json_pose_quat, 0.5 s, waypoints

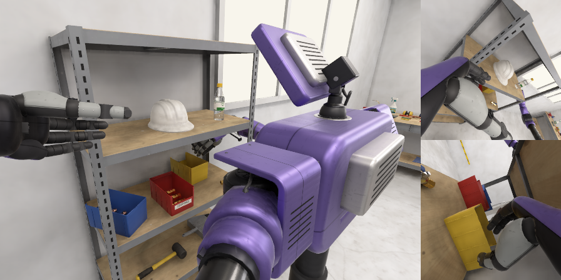R 926 -206 1093, 36 54 -76, -42 82 38, 78, tips 26 30 218, 36 134 219, 7 135 219, -22 135 213, -48 138 191. L 363 540 1571, -5 -98 -17, -97 0 25, 168, tips 26 19 216, 37 -183 218, 7 -183 219, -22 -184 213, -49 -181 180. Camera -217 701 1701, 71 -62 -33, -65 -76 1
{"right": {"position": [0.926, -0.206, 1.093], "rotation": [0.240, -0.164, 0.923, 0.251], "gripper": 0.078, "thumb": [0.026, 0.030, 0.218], "index": [0.036, 0.134, 0.219], "middle": [0.007, 0.135, 0.219], "ring": [-0.022, 0.135, 0.213], "little": [-0.048, 0.138, 0.191]}, "left": {"position": [0.363, 0.540, 1.571], "rotation": [0.520, 0.593, -0.481, 0.382], "gripper": 0.168, "thumb": [0.026, 0.019, 0.216], "index": [0.037, -0.183, 0.218], "middle": [0.007, -0.183, 0.219], "ring": [-0.022, -0.184, 0.213], "little": [-0.049, -0.181, 0.180]}}

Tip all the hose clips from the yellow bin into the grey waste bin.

{"right": {"position": [0.929, -0.166, 1.058], "rotation": [0.253, -0.139, 0.935, 0.205], "gripper": 0.057, "thumb": [0.026, 0.040, 0.218], "index": [0.036, 0.122, 0.219], "middle": [0.007, 0.123, 0.219], "ring": [-0.022, 0.123, 0.213], "little": [-0.048, 0.128, 0.191]}, "left": {"position": [0.363, 0.539, 1.572], "rotation": [0.520, 0.593, -0.482, 0.382], "index": [0.037, -0.182, 0.218]}}
